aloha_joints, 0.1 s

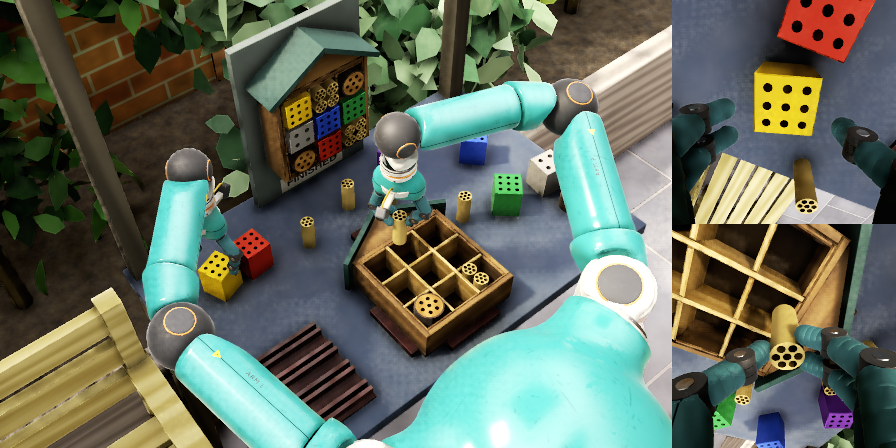R joints 125 65 -72 111 102 -101 45, 471 -151 157, 9 -12 -99, 86 50 2, 17, tips 0 -17 145, 12 16 146, -12 18 146. L joints 122 45 -80 57 -81 93 -118, 652 143 97, 1 0 -100, -92 -39 -1, 72, tips 0 45 145, 12 -44 147, -12 -43 147. Torso joints 374. Base. Camera -215 451 1222, 54 -36 -76, -61 -79 -5
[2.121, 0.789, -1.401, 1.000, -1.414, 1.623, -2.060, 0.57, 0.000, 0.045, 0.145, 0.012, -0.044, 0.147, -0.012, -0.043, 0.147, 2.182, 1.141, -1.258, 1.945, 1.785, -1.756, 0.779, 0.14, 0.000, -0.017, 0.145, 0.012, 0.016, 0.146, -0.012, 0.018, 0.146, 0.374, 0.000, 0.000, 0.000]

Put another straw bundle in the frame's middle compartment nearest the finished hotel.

[2.121, 0.789, -1.401, 1.000, -1.414, 1.623, -2.060, 0.57, 0.000, 0.045, 0.145, 0.012, -0.044, 0.147, -0.012, -0.044, 0.147, 2.177, 1.141, -1.259, 1.942, 1.788, -1.753, 0.781, 0.02, 0.000, -0.008, 0.141, 0.012, 0.009, 0.144, -0.012, 0.009, 0.143, 0.374, 0.000, 0.000, 0.000]
